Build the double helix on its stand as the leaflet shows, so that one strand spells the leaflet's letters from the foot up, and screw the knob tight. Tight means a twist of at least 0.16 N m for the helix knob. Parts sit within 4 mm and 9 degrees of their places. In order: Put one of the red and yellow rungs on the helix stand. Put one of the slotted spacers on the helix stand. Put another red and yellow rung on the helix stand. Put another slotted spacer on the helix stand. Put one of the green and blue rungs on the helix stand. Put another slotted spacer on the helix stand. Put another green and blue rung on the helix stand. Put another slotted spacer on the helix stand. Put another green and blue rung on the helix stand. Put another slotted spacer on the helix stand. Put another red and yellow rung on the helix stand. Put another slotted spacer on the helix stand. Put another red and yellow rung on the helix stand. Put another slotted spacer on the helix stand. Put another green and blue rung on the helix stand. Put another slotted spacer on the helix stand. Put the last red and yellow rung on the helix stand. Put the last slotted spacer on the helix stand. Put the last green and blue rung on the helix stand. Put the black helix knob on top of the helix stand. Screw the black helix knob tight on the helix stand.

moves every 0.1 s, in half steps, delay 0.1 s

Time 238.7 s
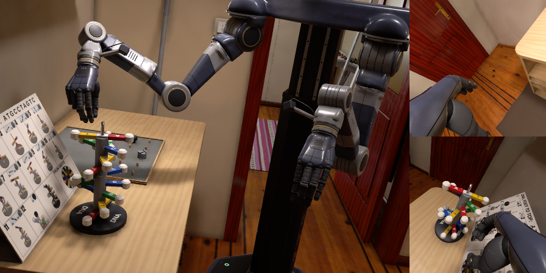C521 R436605550518598495484498401033t515523624i524571625m507571625r490541566l478539560e489594588 L574614489500600500541500591096t515512623i521394624m504394625r487393622l472396602e624615554

R539550603499522489500i500501500
R539550603499522489500i500501500
R540550601499522489500t500499500
R540550601499520489500t500498500i500502500m500501500
R538550602498520490500
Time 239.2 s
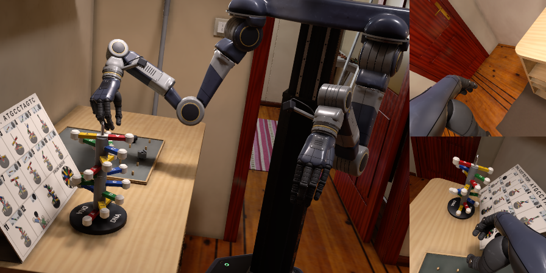C521 R447619578526596488463499407036t515522624i524572625m507572625r490541566l478539560e504608600 L574614489500600500541500591096t515512623i521394624m504394625r487393622l472396602e624615554

R539550603498522490500m500502500
R539552603498522490500e545522540
R539550600496518492500t500499500i500501500e539518543
R534550594497512495500e530510536
R529548584500508497500e521506528
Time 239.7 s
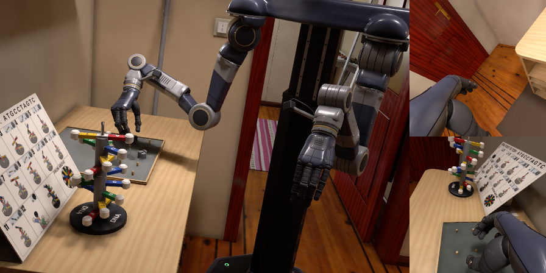C521 R456632603530593480446499416039t515520624i524574625m507574625r490541566l478539560e516615611 L574614489500600500541500591096t515512623i521394624m504394625r487393622l472396602e624616554

R520538564e510502519
R512526541
R506514521
hold
hold
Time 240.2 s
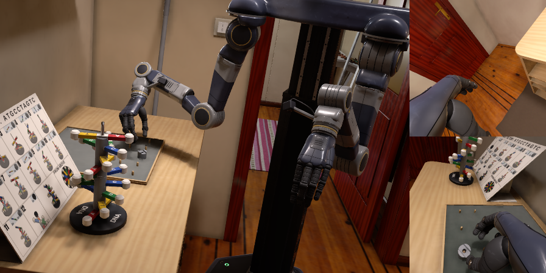C521 R461642618531593479444500417040t515519624i524575625m507574625r490541566l478539560e519615615 L574614489500600500541500591096t515512623i521394624m504394625r487393622l472396602e624615554

hold
hold
R509514495
R516530490
R520538488
R518542491
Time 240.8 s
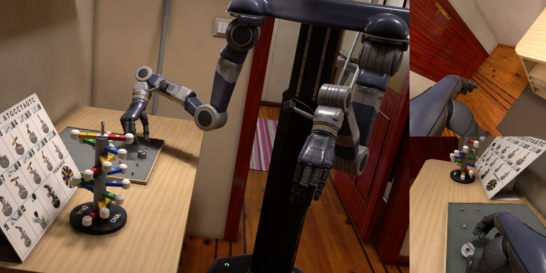C521 R463646617531593479444500417040t515519624i524575625m507574625r490541566l478539560e522616614 L574614489500600500541500591096t515512623i521394624m504394625r487393622l472396602e624615554

R511540493
R505532497
R503524500
R503520503
hold
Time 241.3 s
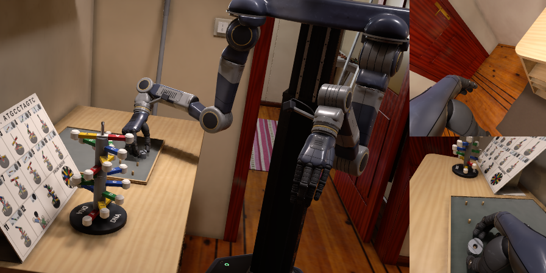C521 R465656615531593479444500417040t515519624i524575625m507574625r490541566l478539560e526617613 L574614489500600500541500591096t515512623i521394624m504394625r487393622l472396602e624615554

R503502500
Rt500504500i500496500m500495500
Rt500505500
R502498501i500496500m500495500
Rt500504500i500496500m500495500
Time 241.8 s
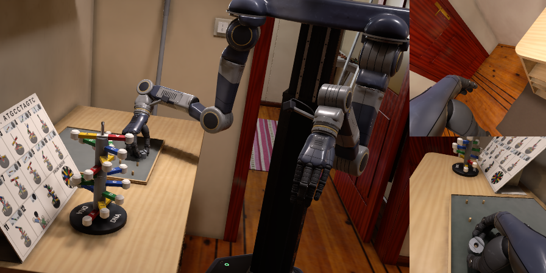C521 R465657615531593479444500417034t515522624i524572625m507571625r490541566l478539560e527617613 L574614489500600500541500591096t515512623i521394624m504394625r487393622l472396602e624615554

Rt500504500i500496500m500495500
Rt500504500i500496500m500495500
Rt500499500i500496500m499500499
Ri500496500
Ri500496500
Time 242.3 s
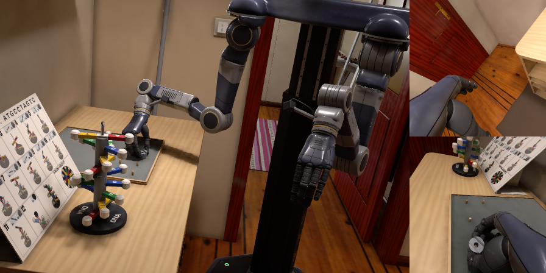C521 R465657615531593479444500417027t515524625i524566625m506567626r490541566l478539560e527617613 L574614489500600500541500591096t515512623i521394624m504394625r487393622l472396602e624615554

Ri500495500
Rt500504499i500499500
R502498501t501508498i499498499m500498499r500500498l501501498
R502496501t501508499r500500497
R502492501i499497499m500497500l501500497
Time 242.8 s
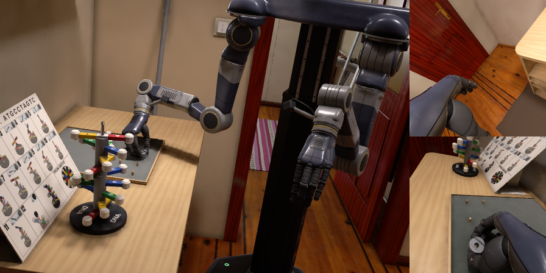C521 R465657615531593479444500417025t515526624i524564625m506567624r490541565l479539559e526617613 L574614489500600500541500591096t515512623i521394624m504394625r487393622l472396602e624615554

R502476501t500507499i499496499m500497500r500500497l500500497
R501456496t500508498i499495498m500496499r500500497
R498432480500502500500t500509498i499494498l501501498
R496414461500508500500t501509498m500495498r500500497l501501498
R494412438498518499500t501510498l501501498
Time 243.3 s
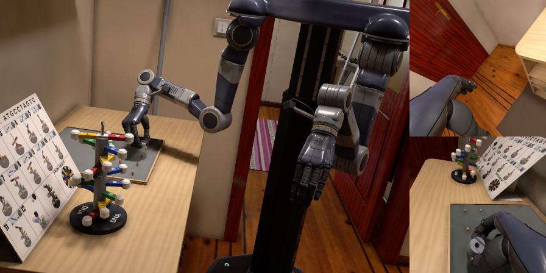C521 R464645612530593479442500418023t514526624i523563625m506566625r490540561l479540555e526617613 L574614489500600500541500591096t515512623i521394624m504394625r487393622l472396602e624615554

R493420418498528499500t502512498i499494499m500494499r500501497l500500498
R490424409500536500500t502513497i499493499m500494498r500501497l500500498
R492424407500538500500t502514497m500493498
R493426408497540500500i499493498r500501498l500501499
R490426409497540500500l500501499
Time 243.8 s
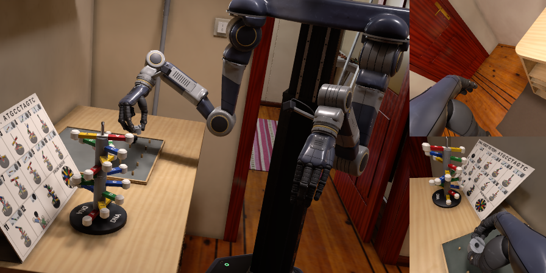C521 R461625591524593472423501436023t515527624i523563625m506566625r490541558l479540552e531617611 L574614489500600500541500591096t515512623i521394624m504394625r487393622l472396602e624615554

R490424409498538499500r500501499
R492424407500538500500
R492426407499540502500
R492424407497540500500
R492424407497540500500
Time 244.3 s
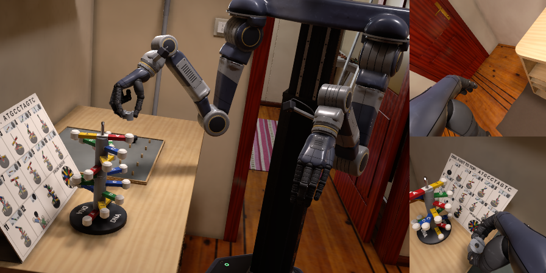C521 R457602562510593465404500473023t515527624i523563625m506566625r490542556l478541551e523616606 L574614489500600500541500591096t515512623i521394624m504394625r487393622l472396602e624615554

R490428406500538500500e424462432
R490436400500536500500e432454425
R489448397499532502500
R489470397499522502500
R490488403500512500500
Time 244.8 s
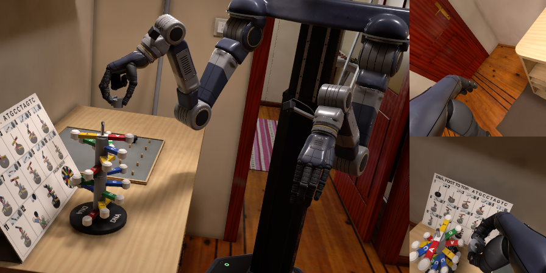C521 R453585533498593463400500506023t515527624i523563625m506566625r490542556l478541551e505605587 L574614489500600500541500591096t515512623i521394624m504394625r487393622l472396602e624615554

R493500424
R494506451
R498504477
Rt500511497i500495499m500494498r499501499
Rt500509498i500496499m500495498
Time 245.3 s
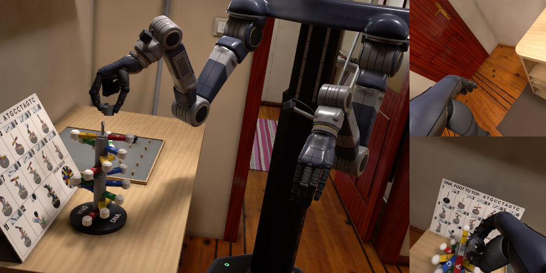C521 R451585518497593463400500509023t515527624i523563625m506566625r490542556l478541551e503599578 L574614489500600500541500591096t515512623i521394624m504394625r487393622l472396602e624615554

hold
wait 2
R500500503
hold
hold
R502498501
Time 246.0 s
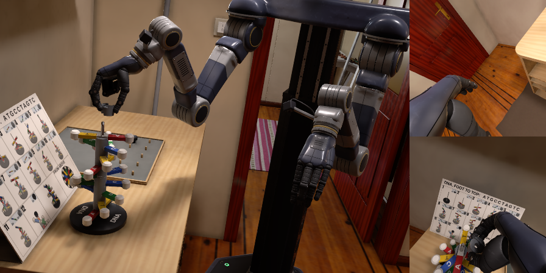C521 R451586518497593463400500509023t514526624i524563625m506566625r489543556l478541551e503599578 L574614489500600500541500591096t515512623i521394624m504394625r487393622l472396602e624615554

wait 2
R499498486503500500500
R496500473506500499500
R496500471507500501500
R496502476506500502500
R499504486
